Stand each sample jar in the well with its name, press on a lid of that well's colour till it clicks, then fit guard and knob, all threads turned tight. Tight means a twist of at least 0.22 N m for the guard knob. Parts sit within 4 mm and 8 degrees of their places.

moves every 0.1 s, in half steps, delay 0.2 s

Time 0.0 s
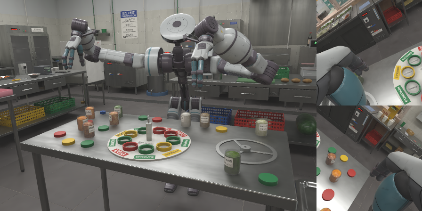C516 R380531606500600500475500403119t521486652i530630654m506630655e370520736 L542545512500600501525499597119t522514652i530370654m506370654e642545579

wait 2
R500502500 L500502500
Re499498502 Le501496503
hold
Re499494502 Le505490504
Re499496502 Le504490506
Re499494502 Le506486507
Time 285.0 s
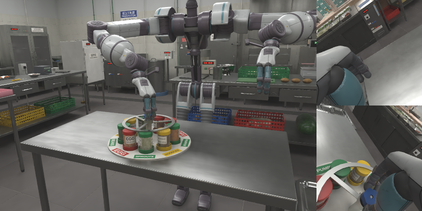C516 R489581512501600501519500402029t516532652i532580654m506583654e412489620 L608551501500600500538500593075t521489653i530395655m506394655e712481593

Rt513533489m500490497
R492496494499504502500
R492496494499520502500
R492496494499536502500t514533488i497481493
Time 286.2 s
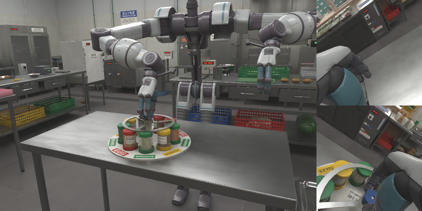C516 R490581511501600500459500409028t517533652i531578654m506585654e418496614 L608552501500600500538500593075t521489653i530395655m506394655e712481593

Rt513525493i498488496m500490497
R487496501t504509498i499496498m500496499
Rt500499500i500501500m500500501
Rm500501500
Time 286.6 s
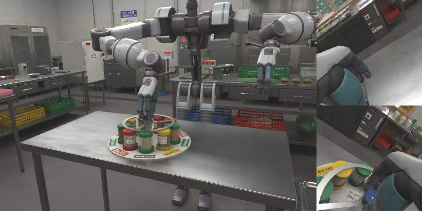C516 R490581511501600500459500409029t517533652i531578654m506585654e418496613 L608552501500600500538500593075t521489653i530395655m506394655e712481593

Rt501500500i500501500
R490498502t500501500m500502500
R490498502t500499500i499502500m500503500
R493494501t501495500i499507500m500507500
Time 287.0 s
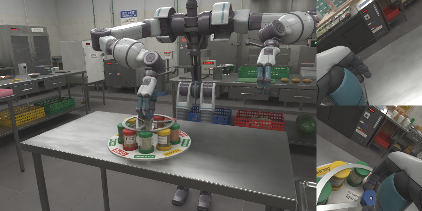C516 R488581511501600499457500410034t518530653i532582654m506586654e418496613 L608552501500600500538500593075t521489653i530395655m506394655e712481593

R495490502t503491500i498513500m500509500
R499476502t504488500i498515500m500511500
R500460500t502489500i499513500m500511500
R499436502500498500500t501490500i500510500m499511500e490462502
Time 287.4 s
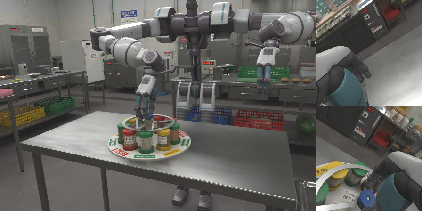C516 R487578511500600500457500410054t520521653i530594655m506596655e417495614 L608552501500600500538500593075t521489653i530395655m506394655e712481593

R494420508t500492500i500508500m499509500e485452509
R481420520500498500500m500504500e475454524
R464434534e465462542
R445456553502498501500m500499500e454474563
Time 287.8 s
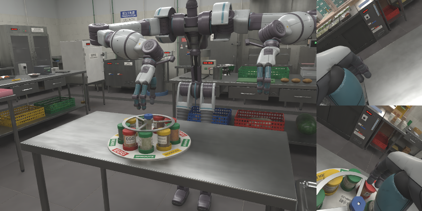C516 R486563513500600499458499409075t521511653i530605655m506607655e414486616 L608551501500600500538500593075t521489653i530395655m506394655e712481593

R431468564e446478581
R425484574500498500500m500499500e443484593
R424488576501496498500e447488599
R425486574e452488603
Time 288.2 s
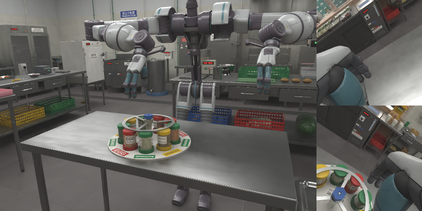C516 R473556526500600499459499409076t521510653i530606655m506607655e403482632 L608552501500600500538500593075t521489653i530395655m506394655e712481593

R425484574502498501500e458486604
R425490574502498501500e463488606
R425490574e466490610
R429488570500498500500e474490606
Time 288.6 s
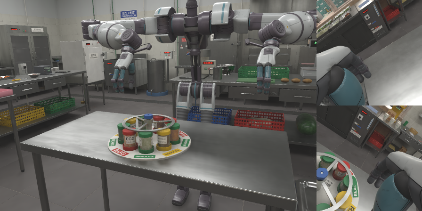C516 R457554542500600499461499408076t521510653i530606655m506606655e394480655 L608552501500600500538500593075t521489653i530395655m506394655e712481593

R436492564e481492596
R451488549
R466496533503498499500
R485496515
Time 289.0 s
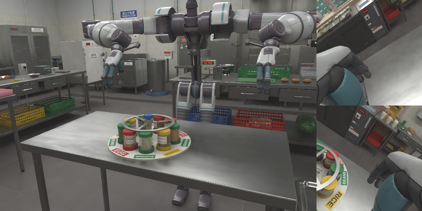C516 R443551555500600499462499408076t521510653i530606655m506606655e389478675 L608551501500600500538500593075t521489653i530395655m506394655e712481593

hold
hold
hold
hold
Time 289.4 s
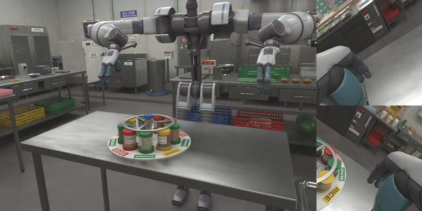C516 R442551557500600500463500407076t521510653i530606655m506606655e389478679 L608552501500600500538500593075t521489653i530395655m506394655e712481593

hold
hold
hold
hold
